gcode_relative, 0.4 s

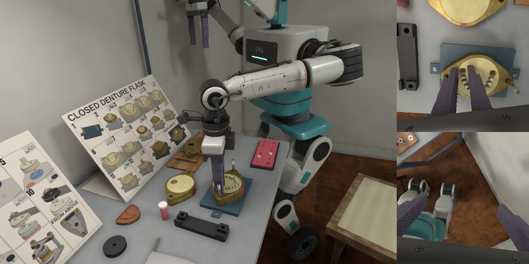R 310 -230 336, 0 0 -100, 0 -100 0, 128. L 553 375 54, 0 0 -100, -60 -80 0, 18. Base. Camera 786 852 497, -32 -83 -46, -91 41 -9

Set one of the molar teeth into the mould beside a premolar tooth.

T2 G91 G1 X-10.5 Y-5.0 Z25.0 A0.0 B0.2 C4.3 S16.8
